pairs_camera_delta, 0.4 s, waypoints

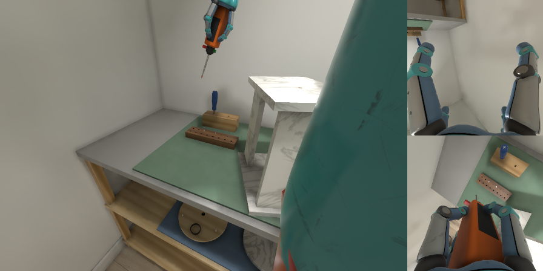R 34 -329 503, -31 76 57, 71 58 -39, 35, tips 0 -23 122, 26 0 122, 0 26 123, -22 0 122. L -468 241 -82, -22 -47 85, -73 66 17, 126, tips 0 86 115, 86 0 115, 0 -86 115, -86 0 115. Base. Head -55 30. Camera 401, 0 -87 -50

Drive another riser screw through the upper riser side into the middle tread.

R: position x=+8 y=+108 z=+107 rotation rx=-8.5 ry=+25.2 rz=+2.5 grip=-14 thumb thumb_x=+0 thumb_y=+37 thumb_z=-29 index index_x=-49 index_y=+0 index_z=-45 middle middle_x=+0 middle_y=-48 middle_z=-46 ring ring_x=+46 ring_y=+0 ring_z=-46 | L: position x=+0 y=+0 z=+0 thumb thumb_x=+0 thumb_y=+0 thumb_z=+0 index index_x=+0 index_y=+0 index_z=+0 middle middle_x=+0 middle_y=+0 middle_z=+0 ring ring_x=+0 ring_y=+0 ring_z=+1
